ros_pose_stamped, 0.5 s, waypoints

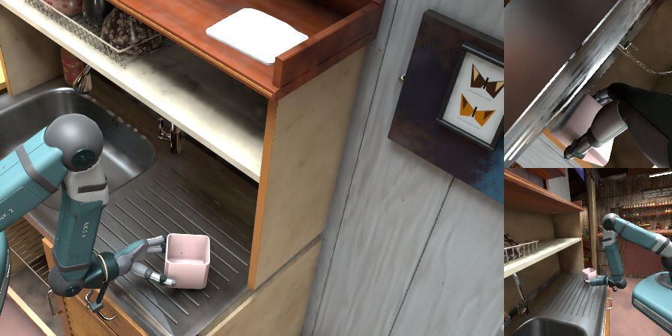R 485 189 862, 98 -16 -12, 15 99 -7, 86, tips 16 -5 125, 21 96 126, 4 96 126. Camera 537 -690 1994, 8 72 -68, 100 -4 7
pose: {position: {x: 0.4848, y: 0.1890, z: 0.8619}, orientation: {x: 0.033, y: 0.749, z: -0.078, w: 0.657}}
gripper: {position: 0.0865}
thumb: {thumb_x: 0.0156, thumb_y: -0.0055, thumb_z: 0.1246}
index: {index_x: 0.0211, index_y: 0.0958, index_z: 0.1257}
middle: {middle_x: 0.0042, middle_y: 0.0961, middle_z: 0.1261}

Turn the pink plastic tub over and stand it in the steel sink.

pose: {position: {x: 0.4831, y: 0.1896, z: 0.8427}, orientation: {x: 0.039, y: 0.739, z: -0.069, w: 0.669}}
gripper: {position: 0.0720}
thumb: {thumb_x: 0.0164, thumb_y: 0.0297, thumb_z: 0.1265}
index: {index_x: 0.0202, index_y: 0.0626, index_z: 0.1243}
middle: {middle_x: 0.0045, middle_y: 0.0796, middle_z: 0.1245}
